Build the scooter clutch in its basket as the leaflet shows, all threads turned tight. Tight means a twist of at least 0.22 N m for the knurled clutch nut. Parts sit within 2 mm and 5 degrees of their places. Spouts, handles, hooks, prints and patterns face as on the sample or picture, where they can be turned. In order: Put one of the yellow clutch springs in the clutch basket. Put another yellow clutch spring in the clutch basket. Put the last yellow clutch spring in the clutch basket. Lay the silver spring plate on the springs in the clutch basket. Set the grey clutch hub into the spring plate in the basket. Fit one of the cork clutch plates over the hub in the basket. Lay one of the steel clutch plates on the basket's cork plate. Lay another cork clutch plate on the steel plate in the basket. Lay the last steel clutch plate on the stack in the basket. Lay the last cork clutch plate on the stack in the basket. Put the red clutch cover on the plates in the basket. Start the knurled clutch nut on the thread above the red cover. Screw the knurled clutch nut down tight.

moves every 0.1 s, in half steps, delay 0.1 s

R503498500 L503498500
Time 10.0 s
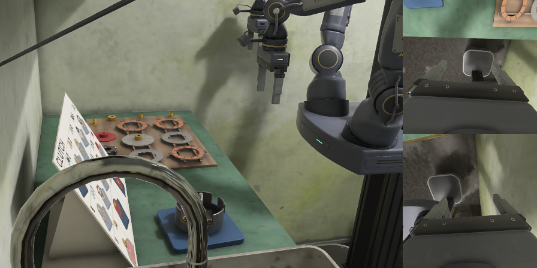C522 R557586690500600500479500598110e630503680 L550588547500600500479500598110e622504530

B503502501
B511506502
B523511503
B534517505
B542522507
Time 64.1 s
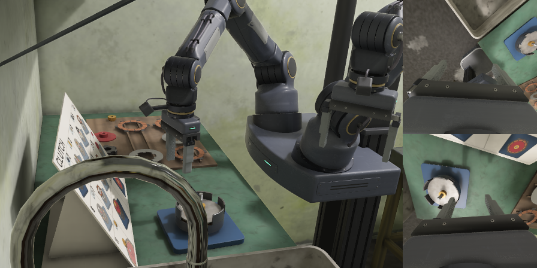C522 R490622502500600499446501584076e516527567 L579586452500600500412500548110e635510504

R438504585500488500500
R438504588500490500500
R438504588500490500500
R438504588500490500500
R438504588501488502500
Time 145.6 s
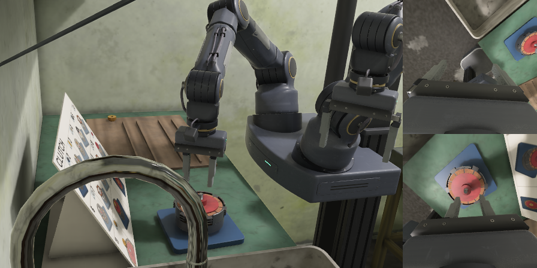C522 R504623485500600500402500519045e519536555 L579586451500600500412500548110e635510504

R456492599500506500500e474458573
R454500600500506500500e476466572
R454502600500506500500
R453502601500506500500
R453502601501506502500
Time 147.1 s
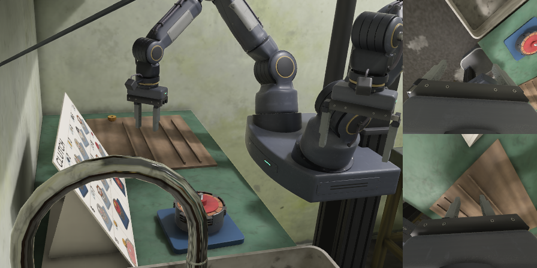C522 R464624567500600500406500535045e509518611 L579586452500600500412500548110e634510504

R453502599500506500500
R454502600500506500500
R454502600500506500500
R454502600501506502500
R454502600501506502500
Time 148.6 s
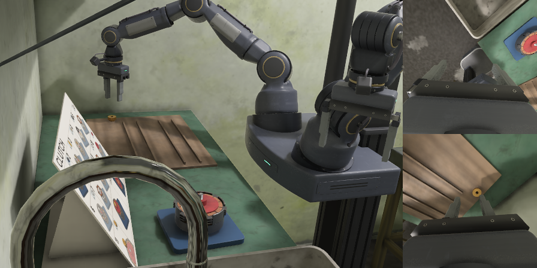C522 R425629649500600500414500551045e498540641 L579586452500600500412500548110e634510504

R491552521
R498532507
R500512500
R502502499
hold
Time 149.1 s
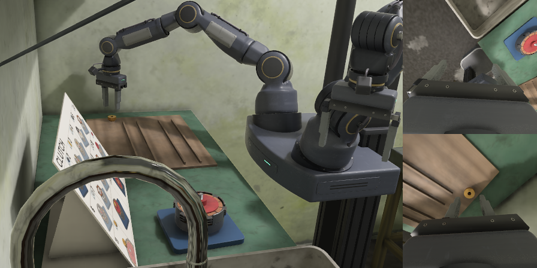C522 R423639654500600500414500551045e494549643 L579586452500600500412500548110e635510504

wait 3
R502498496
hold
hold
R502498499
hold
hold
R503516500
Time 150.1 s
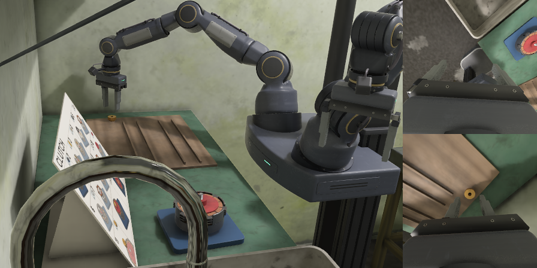C522 R423639653500600500414500551045e494549643 L579586452500600500412500548110e635510504

R503534500
R503544500
R500540500
R503532500
R503516500
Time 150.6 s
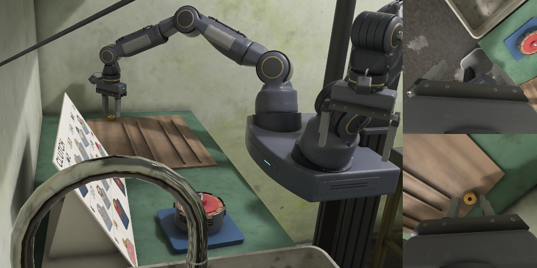C522 R423648653500600500414500551045e492554643 L579586452500600500412500548110e634510504

R503506500
hold
hold
R502498499500502500460
R502498499500502500460
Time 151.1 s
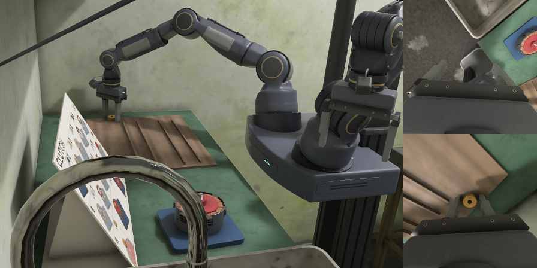C522 R423650653500600500414500551045e492555643 L579586452500600500412500548110e635510504

R502498499500500500460
hold
R502498499500500500460
R502498499500500500469
hold
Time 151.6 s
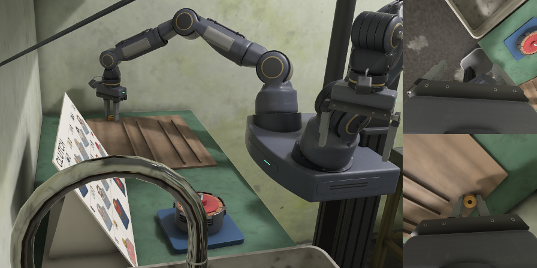C522 R423650653500600500414500551030e492555643 L579586452500600500412500548110e635510504

hold
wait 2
R503480500
R503458500
R505428494500498500500
R510412483500494500500
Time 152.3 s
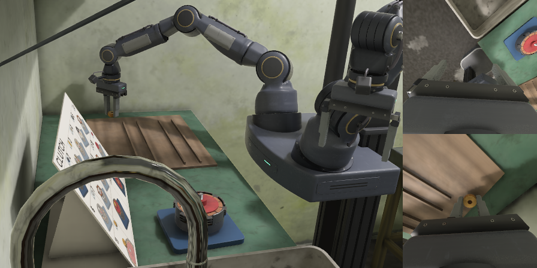C522 R423644653500600500414500551030e493553643 L579586452500600500412500548110e635510504

R521418457500486500500
R535438432500478500500
R542458415500474500500e533440484
R546472407500472500500e530450483
R548484406500472500500
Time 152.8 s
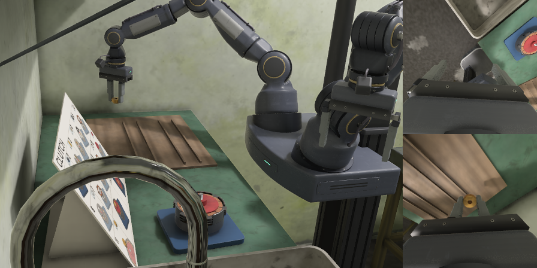C522 R431627637500600500406500535030e501536640 L579586452500600500412500548110e635510504

R548490403500472500500
R549492405499472498500
R551494403499470498500
R548494406500472500500
R546492404500472500500
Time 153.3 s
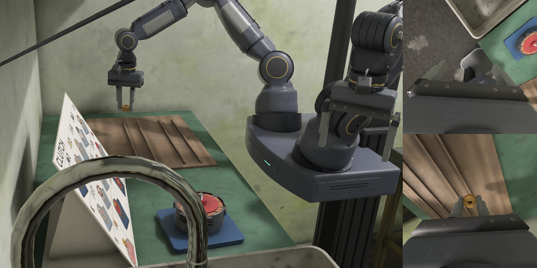C522 R444625610500600500400500508030e507526633 L579586452500600500412500548110e634510504

R546492407500472500500
R548494406500472500500
R548492406500472500500
R548492403499472498500
R549494405499472498500
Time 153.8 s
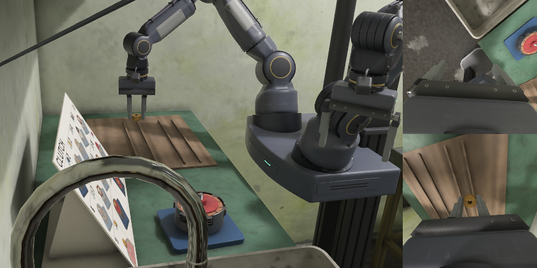C522 R456623584500600500402500481030e508521624 L579586452500600500412500548110e635510504

R549494405500470500500
R548492406500472500500
R548492403498472501500
R549492405498472501500
R548492406499472498500
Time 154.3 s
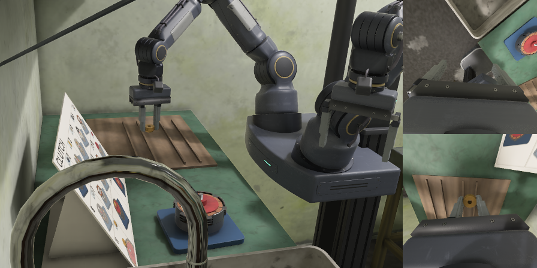C522 R469622557499600500411500455030e507521613 L579586452500600500412500548110e635510504

R548494406499472498500
R546494404500470500500
R548492406500472500500
R549492407498472501500
R547492409498472501500
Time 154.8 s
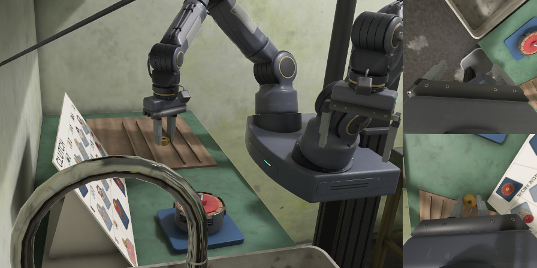C522 R482621530500600500426500433030e505524597 L579586451500600500412500548110e635510504

R548492406500472500500
R546494407500472500500
R548494406498472501500
R547492409498472501500
R549494407499472498500
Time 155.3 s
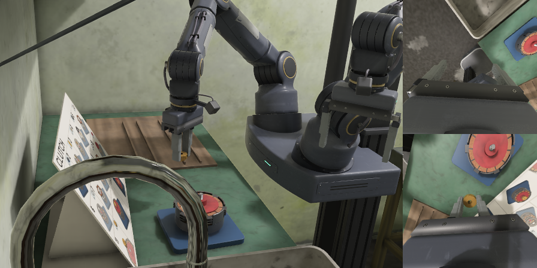C522 R495619504500600500447500415030e507530577 L579586451500600500412500548110e635510504

R549498407499474498500
R545504413498480501500
R535520432498486501500
R521534457
R509528481
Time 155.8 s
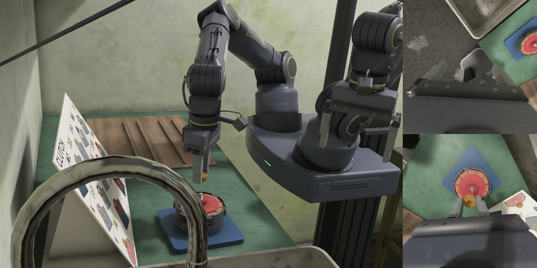C522 R506622481500600500465500407030e513540557 L579587451500600500412500548110e635510504

R505516496
hold
hold
hold
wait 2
R499498506
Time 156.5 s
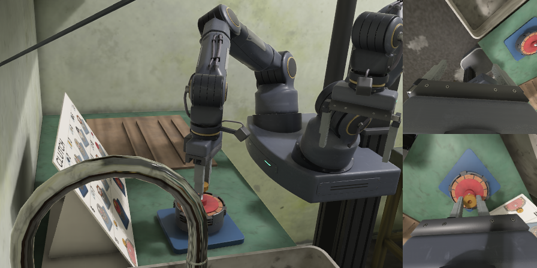C522 R507626480500600500464500407030e514543554 L579586451500600500412500548110e635510504

R500498507
hold
hold
hold
R501500502500454500500e488512501
R502500503500410500500
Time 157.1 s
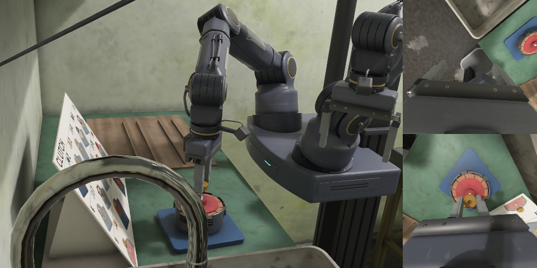C522 R507626480500600500464500407030e514543555 L579586451500600500412500548110e635510504

R501502504500396500500
R501502504498396501500
R501500502498396501500
R500502503500400500500
R500510503500428500500
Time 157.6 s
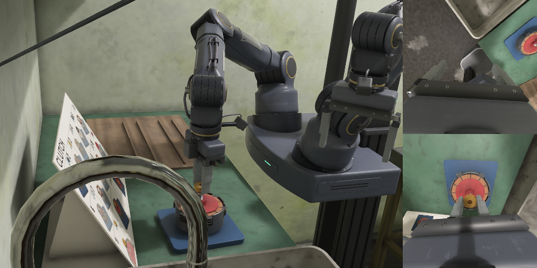C522 R507626480500600500553500415030e509547556 L579586451500600500412500548110e635510504

R502516503500462500500
R502516503500480500500
R500512503498486501500
R500506503498492501500
hold
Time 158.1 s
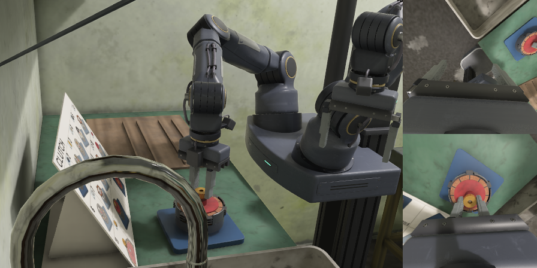C522 R507630480500600500582500443030e507550556 L579586451500600500412500548110e635510504

hold
R501502502500546500500e503500498
R501500502500592500500
R501500502500610500500
R501500502500612500500
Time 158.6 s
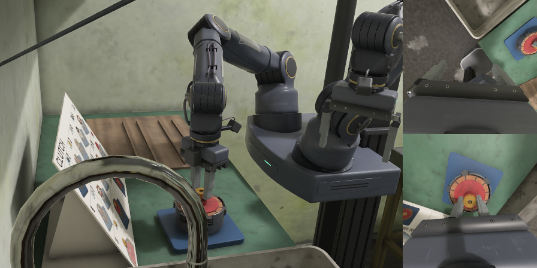C522 R507630480500600500561500420030e508549556 L579587452500600500412500548110e635510504

R501500502500610500500
R501500502500610500500
R501500502500608500500
R500498500500610500500e514492492
R500498500500610500500
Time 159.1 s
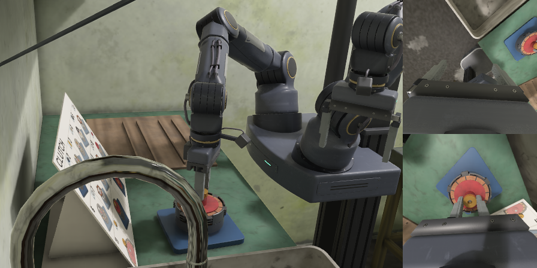C522 R507630480500600500461500408030e513545554 L579586451500600500412500548110e635510504

R498498501500610500500
R498498501499612498500
R500498503499608498500
R500498503500608500500
R500498503500610500500
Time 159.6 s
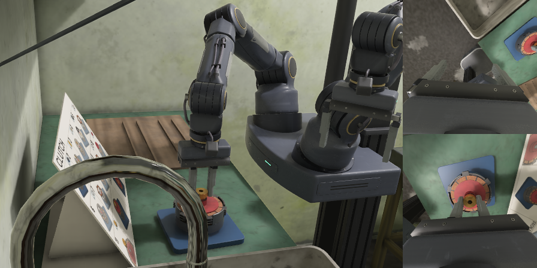C522 R507630480500600500401500487030e518542552 L579586451500600500412500548110e635510504

R500498503500608500500
R500498503500608500500
R500498503499608498500
R500498503499610498500
R500498503498608501500
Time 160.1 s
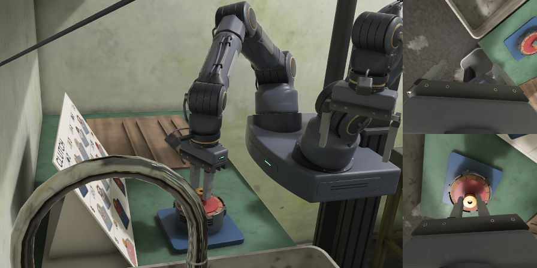C522 R506630480500600500439500579030e525539549 L579586451500600500412500548110e635510504

R500498503498608501500
R500498503497610500500
R501498504498610501500
R502498503498608501500
R502498503498610501500
